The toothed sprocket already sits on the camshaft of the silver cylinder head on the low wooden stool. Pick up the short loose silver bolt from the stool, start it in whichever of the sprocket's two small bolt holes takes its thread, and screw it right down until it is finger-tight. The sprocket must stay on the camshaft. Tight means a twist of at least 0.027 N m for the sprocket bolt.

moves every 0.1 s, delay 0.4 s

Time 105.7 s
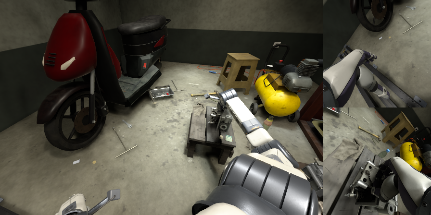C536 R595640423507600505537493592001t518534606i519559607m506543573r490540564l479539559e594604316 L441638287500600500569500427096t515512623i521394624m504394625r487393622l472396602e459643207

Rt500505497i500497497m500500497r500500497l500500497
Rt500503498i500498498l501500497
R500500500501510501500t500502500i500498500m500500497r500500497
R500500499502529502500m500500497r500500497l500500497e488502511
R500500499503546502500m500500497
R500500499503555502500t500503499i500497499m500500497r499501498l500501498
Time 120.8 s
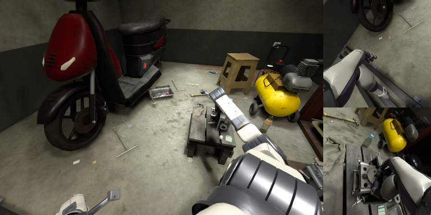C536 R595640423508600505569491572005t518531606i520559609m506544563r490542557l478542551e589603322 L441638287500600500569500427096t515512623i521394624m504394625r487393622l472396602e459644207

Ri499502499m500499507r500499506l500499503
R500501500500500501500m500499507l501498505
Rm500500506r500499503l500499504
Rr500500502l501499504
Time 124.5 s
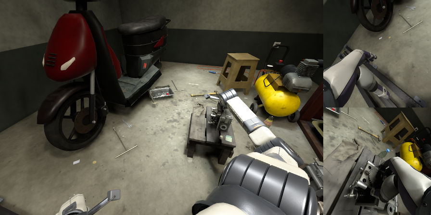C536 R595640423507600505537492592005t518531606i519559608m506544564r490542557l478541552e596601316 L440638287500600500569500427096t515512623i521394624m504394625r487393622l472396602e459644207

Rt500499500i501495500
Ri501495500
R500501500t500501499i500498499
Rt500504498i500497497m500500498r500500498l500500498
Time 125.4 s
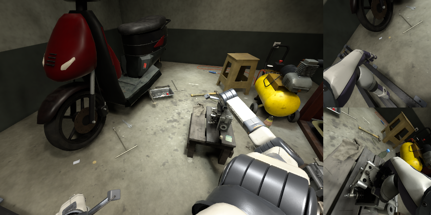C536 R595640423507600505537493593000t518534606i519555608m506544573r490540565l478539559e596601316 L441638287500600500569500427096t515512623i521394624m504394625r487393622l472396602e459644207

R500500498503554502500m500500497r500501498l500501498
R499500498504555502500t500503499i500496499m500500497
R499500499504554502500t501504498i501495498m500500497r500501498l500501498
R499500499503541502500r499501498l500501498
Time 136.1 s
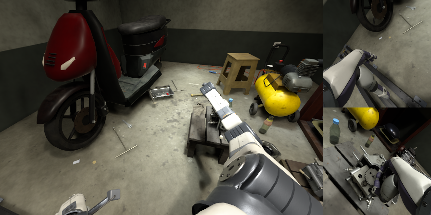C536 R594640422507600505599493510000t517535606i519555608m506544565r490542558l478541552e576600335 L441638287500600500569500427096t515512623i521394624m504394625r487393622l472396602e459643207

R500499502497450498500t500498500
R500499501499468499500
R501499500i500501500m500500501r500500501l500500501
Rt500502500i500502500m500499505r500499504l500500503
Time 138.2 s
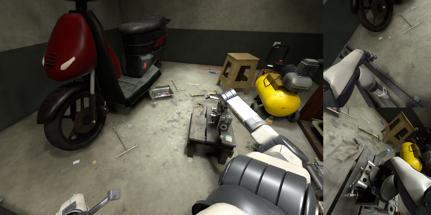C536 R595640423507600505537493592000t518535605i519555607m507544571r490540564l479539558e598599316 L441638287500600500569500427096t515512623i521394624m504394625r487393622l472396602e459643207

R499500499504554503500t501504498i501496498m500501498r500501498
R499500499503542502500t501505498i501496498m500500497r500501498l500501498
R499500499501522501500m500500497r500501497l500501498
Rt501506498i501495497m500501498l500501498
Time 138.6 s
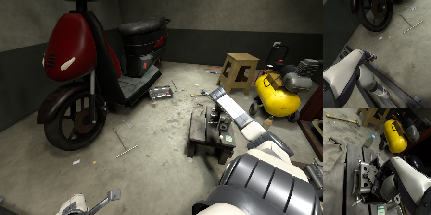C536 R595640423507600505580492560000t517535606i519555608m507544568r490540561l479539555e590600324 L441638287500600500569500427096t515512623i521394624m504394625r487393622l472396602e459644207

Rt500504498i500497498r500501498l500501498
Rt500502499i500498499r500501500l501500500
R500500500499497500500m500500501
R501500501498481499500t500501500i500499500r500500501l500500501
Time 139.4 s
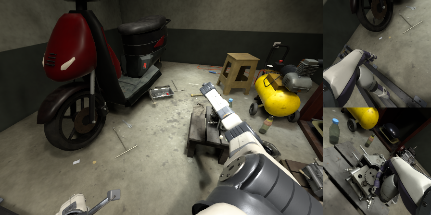C536 R594640422507600505599493508001t517535606i519555608m507545564r490543557l479541552e576600335 L441638287500600500569500427096t515512623i521394624m504394625r487393622l472396602e459644207

R500499502497450498500t500498500
R500499501499468499500
Rt500501500i500502500m500499504r500500502l500499502
Rm500498507l501498503
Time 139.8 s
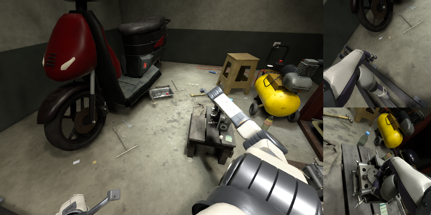C536 R595640423507600504575492565004t518533606i519558607m507545563r490542557l478541552e591600323 L441638287500600500569500427096t515512623i521394624m504394625r487393622l472396602e459644207

Rm500498507r500499506l500499502
Rm499500506r500500504l501498503
Rt500505500i500495500m499501505r500499506l501499505
hold
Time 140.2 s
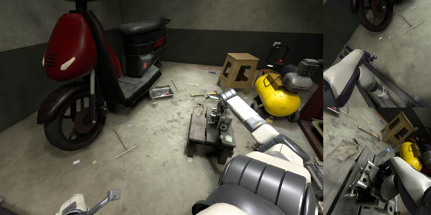C536 R595640423508600505537493592005t518531606i519559608m507545564r490542558l478541553e598598316 L440638287500600500569500427096t515512623i521394624m504394625r487393622l472396602e459644207

Ri500495500
Rt500498500i501495500
Rt500500499i500498499
Rt501503497i501497497m500500498r500500498l500501498
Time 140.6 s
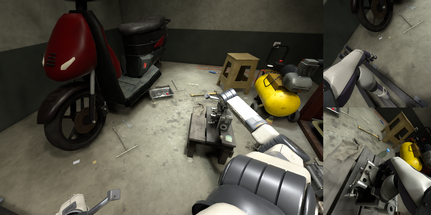C536 R595640423507600505538493592003t518533606i519560608m506543573r490541564l479539557e598598316 L441638287500600500569500427096t515512623i521394624m504394625r487393622l472396602e459644207

Rm500500497r500500497l501500497
R500500500500499500500t500503499i500498499m500500497
R500500500501510501500m500500497r500500497l500500497
R500500499502530502500m500500497r500500497
R500500499503546502500m500500497e479502523
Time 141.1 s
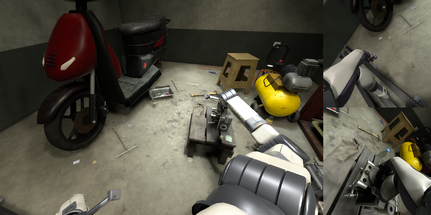C536 R595640423507600505538493592000t518534606i519555608m506544574r490540566l479539559e598598316 L441638287500600500569500427096t515512623i521394624m504394625r487393622l472396602e459644207

R500500499503554502500i501497499m500500497r500501498l500501499
R500500499504555502500t501503499l500501499
R499500499504554502500t501504498i501496498m500500497r500501498l500501498
R499500499502541502500t501505498r499501498l500501498
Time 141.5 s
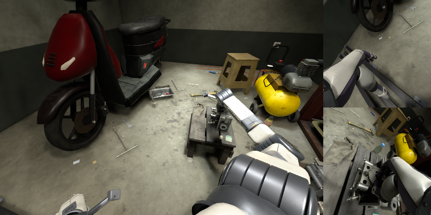C536 R595640423506600505560492579000t517535606i519556608m506544569r490540561l479539555e596599318 L440638287500600500569500427096t515512623i521394624m504394625r487393622l472396602e459644207

R499500499501522501500t501506498i500496498m500500497r499501497l500501498
Ri500495497m500501498l500501498
Rt501504498i500497498r500501498
R500500500499500500500t500502499i500498499r500501500
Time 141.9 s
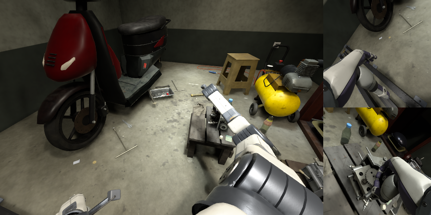C536 R595640423507600506598492518000t517535606i519555608m506544566r490541559l478541554e582600331 L441638287500600500569500427096t515512623i521394624m504394625r487393622l472396602e459644207

Rm500500502r500500501l501499501
Rr500500502l501499502
R500500500500497500500i500498499
R501500501499480499500t500501500i500499500m500500499r500500499l500501499
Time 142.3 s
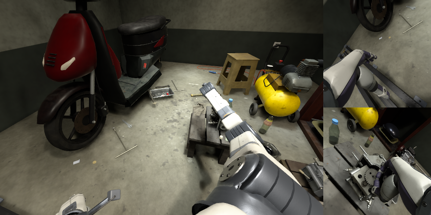C536 R594640422507600505599493507000t518535606i519555608m506545563r490542557l478542551e577600335 L441638287500600500569500427096t515512623i521394624m504394625r487393622l472396602e459644207

R501500501497461498500t500499500i500501500l500500499
R501500501496449497500t500496501i500503500l500500499
R501500501496446497500t500497500l500500499
R500500501497445498500i500502500
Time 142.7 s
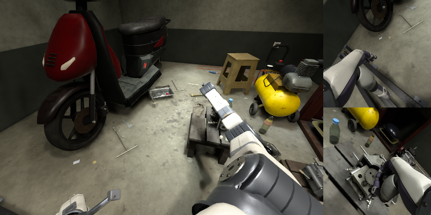C536 R594640422507600505599493511000t517535606i519556608m506545565r490542558l479541553e577600335 L441638287500600500569500427096t515512623i521394624m504394625r487393622l472396602e459644207

R500500501497450498500
R500499501499468499500t500499500e516494486
R501499501500487500500
Rt500501500i500502500m500499504r500499504l500499503
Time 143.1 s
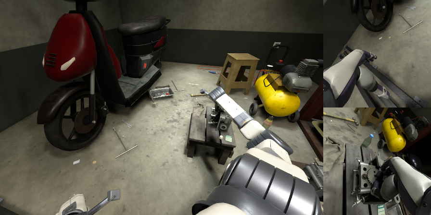C536 R595640423508600504575491565004t518532606i519558608m506545564r490542557l478541552e592599323 L441638287500600500569500427096t515512623i521394624m504394625r487393622l472396602e459644207

R500500500500500500500t500502500m500499507
R500501500m500499507l500500504
Rm500500506r500499505l500500503
Rt500505500i500495500m500500504r500499506l501499505
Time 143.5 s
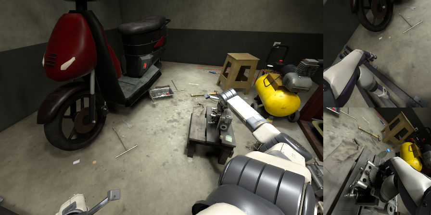C536 R595640423507600505537493592006t518531606i519559608m506545564r490542557l478541551e599596316 L441638287500600500569500427096t515512623i521394624m504394625r487393622l472396602e459644207

hold
Rt500499500i500495500r500500502l501499503
Ri501495500
Rt500499499i500499499
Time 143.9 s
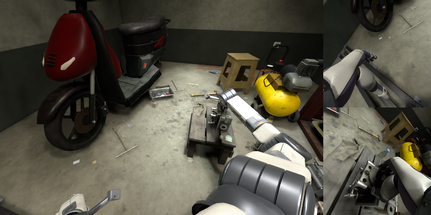C536 R595640423507600505537492592004t518533606i519561608m506543572r490541562l478541555e599596316 L441638287500600500569500427096t515512623i521394624m504394625r487393622l472396602e459644207

Rt500503499i500497498m500500499r500500499l500500499
Rt501506498i501496497m500500497r500500497l500500497
Rt501504498l501500497
R500500499501510501500t501505498i501496498m500500497r500500497
R500500499502529502500t500505498i500495498m500500497r500500497l501501498
R499500499503546502500m500500497r500500497l500500498
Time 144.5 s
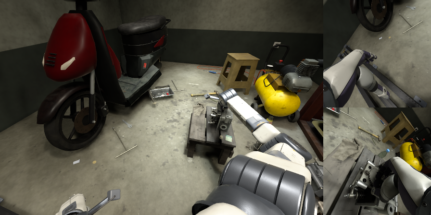C536 R595640423507600505537492592001t518533606i519555608m506543574r490540566l479539560e599597316 L441638287500600500569500427096t515512623i521394624m504394625r487393622l472396602e459644207

R499500499503554502500m500500497r500500497l500500498
R500500498504555502500t501505498i501494497m500500497r500500497l500500498
R500500498504553502500t501506497i501494496m500500497l500501498
R499500499503542502500m500500497r500501498l500501498
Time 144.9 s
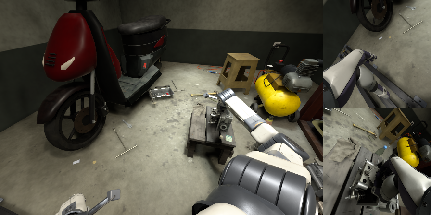C536 R595640423507600505546492588000t518535606i519555608m506543570r490540563l479539557e597598318 L440638287500600500569500427096t515512623i521394624m504394625r487393622l472396602e459644207

R499499500501522501500r500501498l500501498
Rm500501498
hold
Ri501494497m500501499r499501499l500501499
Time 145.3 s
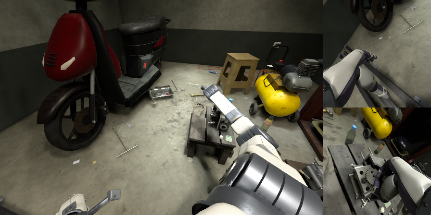C536 R595640423507600506596492526000t518535606i519554608m506543566r490540559l479540553e583599331 L441638287500600500569500427096t515512623i521394624m504394625r487393622l472396602e459644207

R500500500500496500500t501504498i501496498
R501500500499480499500t500501499i500498499r500501500
R501500501497462498500t500499500i500501500r501499501l500499501
R501500501496449497500t500496501i500503500
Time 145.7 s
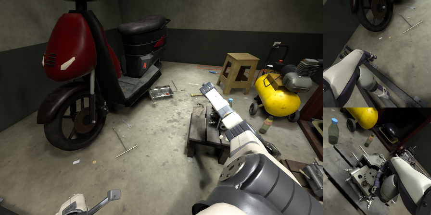C536 R594640422507600505600493506000t517535606i519554608m506544563r490541557l478541552e577599335 L441638287500600500569500427096t515512623i521394624m504394625r487393622l472396602e459644207

R500500501496444497500t500496501i500504500e544491465
R500500501496445498500t500497500
R500499502497451498500t499498500
R501499501499468498500
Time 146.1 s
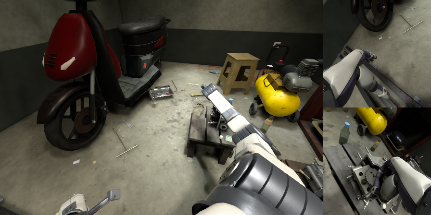C536 R595640423507600505595492531000t518534606i519555608m506545563r490541557l478542551e584599330 L441638287500600500569500427096t515512623i521394624m504394625r487393622l472396602e459644207

R501499501500486499500t499501500i499502500m500499503r500500502l501500501
R500500500t500502500m500499507l501499504
Rm500498507r499501504l500499503
Rm500500506r499499504
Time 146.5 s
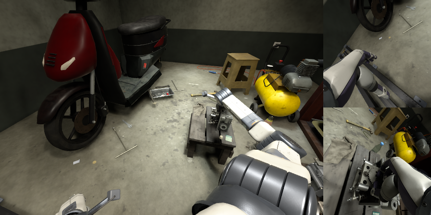C536 R595640423507600504548493587006t518531606i519559608m506545563r491540558l478541552e598596318 L441638287500600500569500427096t515512623i521394624m504394625r487393622l472396602e459644207

Rm500500502l501498503
Rt500505501i501495500m500501504r500500505l501499505
hold
R500501500t500501500i501494500r500501502l500501502
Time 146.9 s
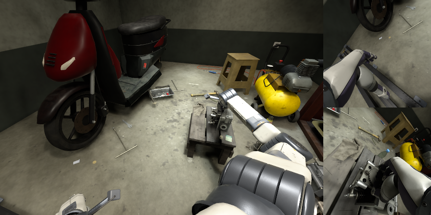C536 R595640423508600505537492593005t517532606i518561608m506543568r491540559l479540554e599596316 L441638287500600500569500427096t515512623i521394624m504394625r487393622l472396602e459644207

Rt500498499i500494499
Rt501500499i500498499
Rt501503498i501498498m500500498r500500498l500500499
Rt501506497i501496497m500500497r500500497l500500497
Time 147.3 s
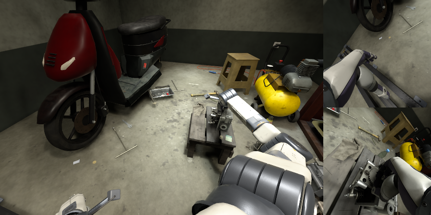C536 R595640423508600505537492592002t517534607i518559608m506543573r490540565l479538559e599596316 L441638287500600500569500427096t515512623i521394624m504394625r487393622l472396602e459644207

Rt500504498i500497498m500500497r500500497l501500497
R500500500500503500500t500501500i500499499m500500497r500500497
R500500499501520501500m500500497r500500497l501501498
R500500499503538502500m500500497l500500498
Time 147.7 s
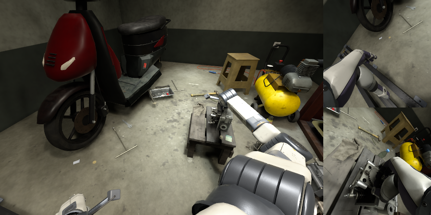C536 R595640423507600505537492592001t517534606i519555608m506544574r490540566l479539559e599596316 L441638287500600500569500427096t515512623i521394624m504394625r487393622l472396602e459644207

R499500499504550503500i500498499m500500497r500501498l500501498
R500500499504554503500t500502499i500497499
R500500499503554503500m500500498r500501498l500501499
R499500499503551502500t501503498i501496498m500501498r500501498l500501498
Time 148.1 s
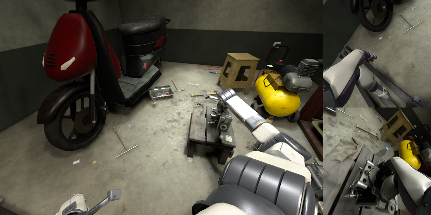C536 R595640423507600505547492588000t517535606i519556608m507544570r490540562l479539556e598597318 L441638287500600500569500427096t515512623i521394624m504394625r487393622l472396602e459644207

R498500499502532501500t501504498m500501497r500501498
R499499500500513500500t501505498i501496498r499501498l500501498
Rt501504499m500500498r499501498
R500500500t500502499i500498499
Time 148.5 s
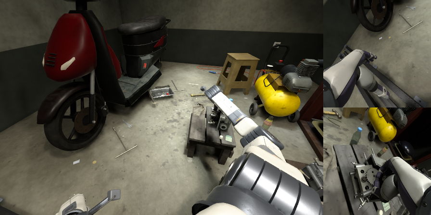C536 R595640423506600505590492544000t517534606i519555608m507544567r490541560l479540554e585599329 L441638287500600500569500427096t515512623i521394624m504394625r487393622l472396602e459644207

Rt500501499i500499499m500500501r500500501l500499501
R500500500500489500500t500501500m500500501r500500501e515498492
R501500501498470499500t500501500i500499500l500501500
R501500501497454497500t500498500i500501500r500500499l500501499
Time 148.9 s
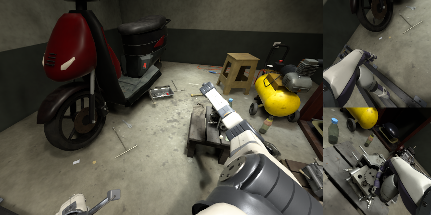C536 R594640422507600505600493506000t517535606i519555608m507545564r490542557l478542552e577599336 L440638287500600500569500427096t515512623i521394624m504394625r487393622l472396602e459643207

R501500501496448497500t500496501i500503500m500500499
R500500501496446497500t500497500
R500500502496447498500
R501500502498458498500t500498500
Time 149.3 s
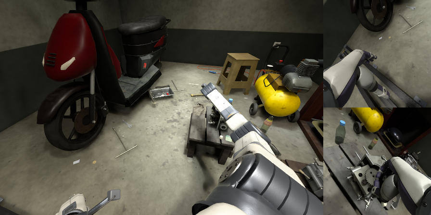C536 R595640422507600505598492517001t517534606i519556608m507545564r490542558l478541553e583598332 L441638287500600500569500427096t515512623i521394624m504394625r487393622l472396602e459643207

R501499501500477499500
Rt500501500i500502500m500499504r500498502l500500501
Rt500502500m500499507r500497504l501498505
Rt500502500i499502500m500498507r500499506l501499503
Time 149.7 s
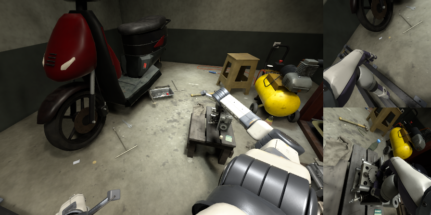C536 R595640423508600504555492583005t518531606i519558608m507545563r490542557l478542552e597595319 L441638287500600500569500427096t515512623i521394624m504394625r487393622l472396602e459644207

Rt500504500i500495500m499500507r500500507l501498507
Rt500505500i500495500
Ri501495500m500501503
Rt500499500i501495500l500500501
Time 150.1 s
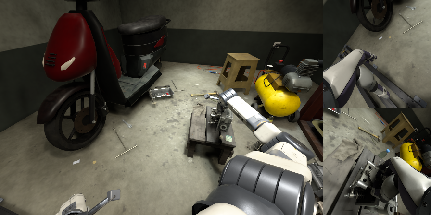C536 R595640423508600505537492592005t517532606i519560608m507544567r490540559l478541553e600595316 L441638287500600500569500427096t515512623i521394624m504394625r487393622l472396602e459644207

Rt500500499i500499499
Rt501503498i500497498m500500499r500500499l500500499
R500501500500502500500t501505497i500497497m500500497r500500497l501500497
R500501499501518501500t500502499i500498499
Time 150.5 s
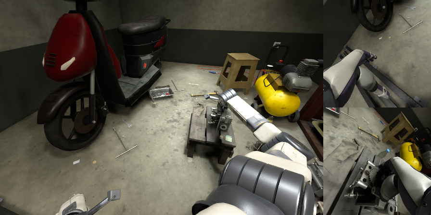C536 R595640423507600506537492592000t517534607i519556608m506543574r490540566l479539560e600595316 L441638287500600500569500427096t515512623i521394624m504394625r487393622l472396602e459644207

R500501499502537502500t500503499i500498499m500500497r500500497l501500497
R500500499503549503500m500500497r500500497l500500498e477501526
R500500498504553503500t501504499i501496499m500500497l500500498
R500500498504553502500i501496498m500500497r500501497l500500498
R499500499503552502500t501505498i501495498m500500497l501501498
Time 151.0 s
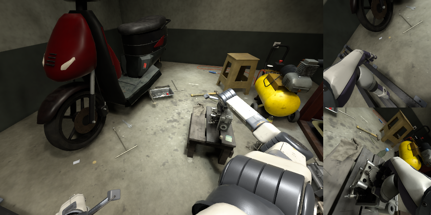C536 R595640423507600505545492589000t518535606i519555607m507544572r490540563l479539557e599596317 L441638287500600500569500427096t515512623i521394624m504394625r487393622l472396602e459644207

R499500499502535502500t501506497i501495497m500500497r500501497l501501498
R499500499501515501500i501495497m500500497l500501498
R499500500500503500500m500500497r500501498
Rt500503499i500497499m500501498l500501499
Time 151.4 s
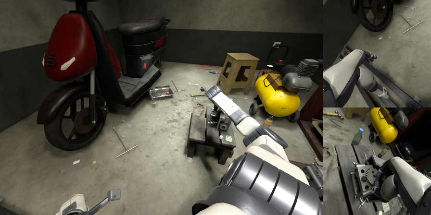C536 R595640423507600506592492537000t518535606i519555608m507544568r490540560l479539555e587597329 L441638287500600500569500427096t515512623i521394624m504394625r487393622l472396602e459644207

R500500500t500502499i500498499m500501500r500501500
R500500500499492500500t500501499i500498499m500500501
R501500501498474499500t500501500i500499500r500499500l500499500
R501500501497457498500t500498500i500501500m500499500r500499500e538502470
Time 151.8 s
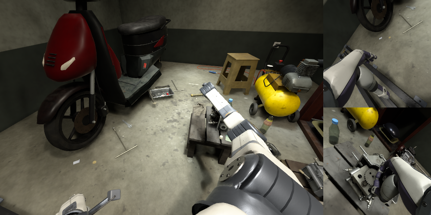C536 R594640422507600505600493507000t518535606i519555608m507544564r490541557l479541552e578598335 L441638287500600500569500427096t515512623i521394624m504394625r487393622l472396602e459644207

R501500501497448497500t500496500i500503500e539503465
R501500501496445497500i500503499
R500499502497446497500
R500499502498454498500
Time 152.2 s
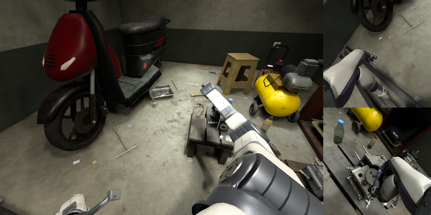C536 R595640423507600505597492521000t518535606i519555608m507544564r490542557l479541552e582598332 L441638287500600500569500427096t515512623i521394624m504394625r487393622l472396602e459644207

R500499501499474499500i500502500m500500501r500500501l500500501
R501500500500491500500t500502500i500502500m500500505r500500504l500500503
Rm500500506r500499504l500499503
Rm500500506r500498503l501498503
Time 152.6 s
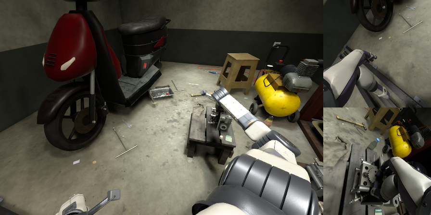C536 R595640423508600504558492581005t518531606i519558607m507544564r490541557l478540552e596597319 L441638287500600500569500427096t515512623i521394624m504394625r487393622l472396602e459644207

Rt500503500i500497500m500500506r500500506l501499505
Rt500505500i500496500
Ri500496500
Rt500499500i500496500
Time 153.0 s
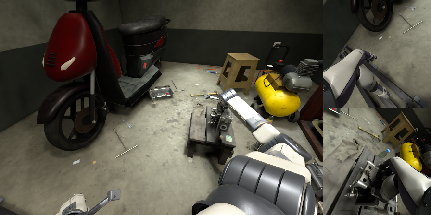C536 R595640423507600505537492593004t518532606i519560607m507543568r490540561l478540555e599597316 L441638287500600500569500427096t515512623i521394624m504394625r487393622l472396602e459644207

Ri500495500
Rt500501498i500499499r500500499
Rt500505498i500498498m500500497r500500497l500500498
Rt500503499i500500499
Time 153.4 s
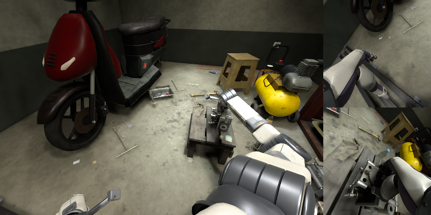C536 R595640423507600505537492592000t518535607i519557608m507543574r491540566l479539559e599597316 L441638287500600500569500427096t515512623i521394624m504394625r487393622l472396602e459644207

R500500500500501500500t500503499i500498499m500500497r500500497l501500497
R500500500501516501500m500500497r499500497
R500501499502535502500m500500497l500500498
R499501499503550503500m500500497r500501498l500501498
R500500499504555503500t501504499i501497499m500500497r500501498
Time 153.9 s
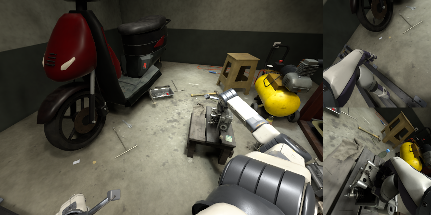C536 R595640423507600505537492592000t517535606i519556607m507544572r491540564l479539558e599597316 L441638287500600500569500427096t515512623i521394624m504394625r487393622l472396602e459644207

R500500499504555502500i501496498r500501498l500501498
R499500499503552502500t501505498m500500497r500501497l500501498
R499499499502536501500t501506498i500496498l500501498
R499500499500517500500t501507497m500501498r500501498l500501498
